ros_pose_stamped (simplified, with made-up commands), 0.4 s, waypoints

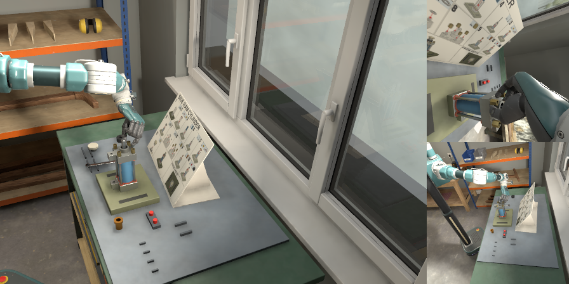R 425 -421 1003, -55 1 -84, -3 -100 1, 11, tips 15 29 124, 15 65 125, 7 44 73, -10 40 66, -22 39 60. Base. Camera -697 -1204 1920, 77 31 -56, 40 -91 6
pose: {position: {x: 0.4246, y: -0.4215, z: 1.0026}, orientation: {x: -0.959, y: 0.016, z: 0.284, w: 0.000}}
gripper: {position: 0.0108}
thumb: {thumb_x: 0.0149, thumb_y: 0.0286, thumb_z: 0.1241}
index: {index_x: 0.0149, index_y: 0.0649, index_z: 0.1254}
middle: {middle_x: 0.0066, middle_y: 0.0439, middle_z: 0.0732}
ring: {ring_x: -0.0098, ring_y: 0.0403, ring_z: 0.0658}
little: {little_x: -0.0216, little_y: 0.0387, little_z: 0.0595}
base: {forward: 0.0000, left: 0.0000, turn_left: 0.000}

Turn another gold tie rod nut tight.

pose: {position: {x: 0.4247, y: -0.4197, z: 1.0032}, orientation: {x: -0.949, y: -0.133, z: 0.282, w: -0.043}}
gripper: {position: 0.0109}
thumb: {thumb_x: 0.0147, thumb_y: 0.0287, thumb_z: 0.1242}
index: {index_x: 0.0146, index_y: 0.0646, index_z: 0.1253}
middle: {middle_x: 0.0066, middle_y: 0.0439, middle_z: 0.0747}
ring: {ring_x: -0.0098, ring_y: 0.0402, ring_z: 0.0654}
little: {little_x: -0.0214, little_y: 0.0387, little_z: 0.0596}
